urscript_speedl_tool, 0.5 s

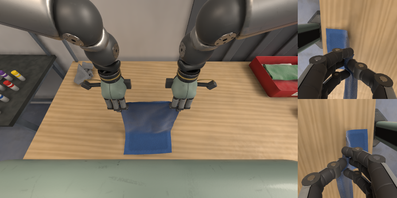R 109 406 234, 0 100 -7, 0 -7 -100, 2, tips 0 -10 144, 23 0 145, 0 10 148, -23 -2 145. L -109 407 233, 0 100 -8, 2 8 100, 2, tips 0 9 143, 23 1 144, 0 -11 147, -23 0 145. Base. Head 0 57. Camera 1495, 0 84 54, 100 0 0

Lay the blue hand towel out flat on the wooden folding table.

speedl(in_tool([0.001, -0.080, 0.073, 0.15, 0.00, 0.00]), a=5) # right
rq_move(255) # right
set_thumb([0.000, 0.000, 0.000]) # right
set_index([0.000, 0.000, 0.000]) # right
set_middle([0.000, 0.000, 0.000]) # right
set_ring([0.000, 0.000, 0.000]) # right
speedl(in_tool([0.002, 0.080, 0.071, -0.16, -0.01, 0.00]), a=5) # left
rq_move(255) # left
set_thumb([0.000, 0.000, 0.000]) # left
set_index([0.000, 0.000, 0.000]) # left
set_middle([0.000, 0.000, 0.000]) # left
set_ring([0.000, 0.000, 0.000]) # left
set_base([0.000, 0.000, 0.000])
set_head([0.00, 0.00])
